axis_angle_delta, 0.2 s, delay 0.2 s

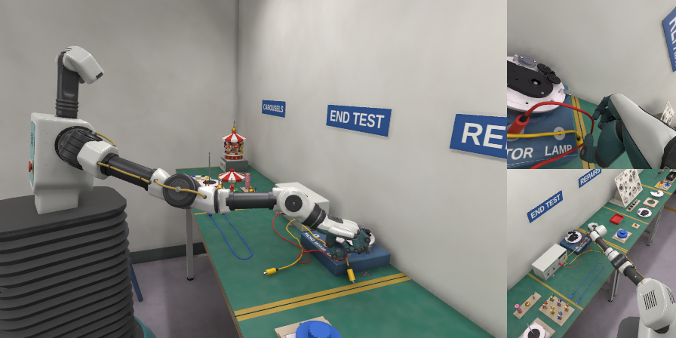R 544 -809 866, 20 -29 -93, 62 -70 35, 16, tips 17 25 107, 17 69 108, 6 43 74, -10 40 66, -22 39 60. Base. Camera -118 -1174 1281, 63 74 -25, 77 -64 3

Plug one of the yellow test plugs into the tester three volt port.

position: -1.0 -0.4 -0.7; rotation: -0.80 0.38 0.47 2.6; gripper: 1.6; thumb: 0.0 0.0 0.0; index: 0.0 0.0 0.0; middle: 0.0 0.0 0.0; little: 0.0 0.0 0.0
